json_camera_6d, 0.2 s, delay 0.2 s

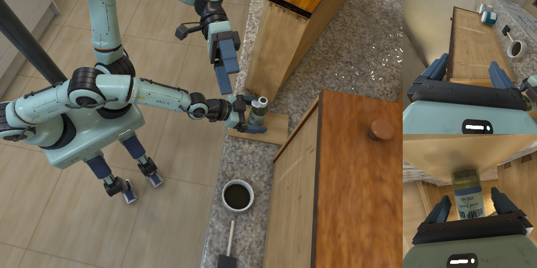R 193 -59 853, 93 11 36, -5 -90 43, 94. L 63 -125 588, 19 95 -26, -2 27 96, 94. Camera 815, -1 -43 -90
{"right": {"position": [0.193, -0.059, 0.853], "rotation": [-0.370, 0.414, 0.832, -0.054, -0.903, 0.426], "gripper": 0.094}, "left": {"position": [0.063, -0.125, 0.588], "rotation": [-0.981, 0.180, -0.075, -0.024, 0.269, 0.963], "gripper": 0.094}}

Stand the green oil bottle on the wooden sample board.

{"right": {"position": [0.121, -0.063, 0.837], "rotation": [-0.369, 0.414, 0.832, -0.054, -0.903, 0.426], "gripper": 0.094}, "left": {"position": [0.063, -0.125, 0.588], "rotation": [-0.981, 0.180, -0.075, -0.024, 0.269, 0.963], "gripper": 0.094}}
